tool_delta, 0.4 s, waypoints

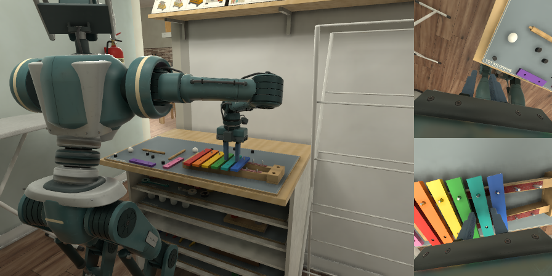R 89 393 1041, 0 100 -1, 89 0 -46, 35. L -475 331 1219, 0 100 0, 95 0 -31, 28. Base. Camera 460, -1 29 96, 100 2 0

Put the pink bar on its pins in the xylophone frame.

R493448476500500501507 L500500500 B500500500
